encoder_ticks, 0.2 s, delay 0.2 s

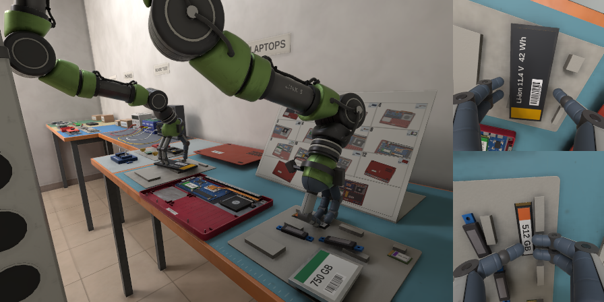R joints 21 6 63 -13 -103 -21, 378 -356 803, 5 0 -100, 100 2 5, 10, tips 0 -14 128, 12 13 130, -12 13 130. L joints 2 -20 95 -9 -37 -165, 372 239 843, -2 -1 -100, 98 19 -2, 79, tips 0 49 146, 12 -47 147, -12 -48 147. Torso joints 816. Base. Camera -71 -600 1089, 62 75 -24, 76 -65 -5
2284,2115,2764,1897,871,1810,10,0,-14,128,12,13,130,-12,13,130,2068,1817,3131,1943,1629,167,79,0,49,146,12,-47,147,-12,-48,147,816,0,0,2048

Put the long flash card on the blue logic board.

2269,2081,2853,1903,815,1811,0,0,-11,127,12,10,129,-12,10,129,2068,1816,3132,1943,1630,167,80,0,49,146,12,-48,147,-12,-48,147,816,0,0,2048
